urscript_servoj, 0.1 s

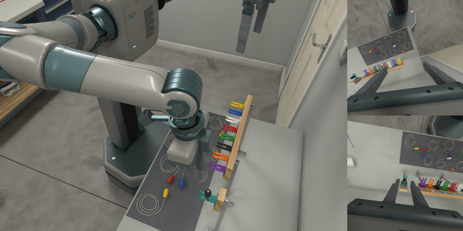R joints -45 128 43 89 -66 72 -168, 655 -452 1149, 18 4 -98, -20 98 0, 38. L joints 115 9 -81 77 -68 107 -107, 584 -24 1290, 0 0 -100, 0 100 0, 128. Torso joints 740. Camera 777 -734 1697, -38 56 -74, 83 55 -1
servoj([-0.7845, 2.2258, 0.7444, 1.5457, -1.1568, 1.2597, -2.9312]) # right
rq_move(178) # right
servoj([2.0022, 0.1547, -1.4139, 1.3356, -1.1932, 1.8707, -1.8674]) # left
rq_move(0) # left
set_torso([0.740])

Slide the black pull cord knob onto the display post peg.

servoj([-0.7794, 2.2250, 0.7437, 1.5454, -1.1532, 1.2683, -2.9331]) # right
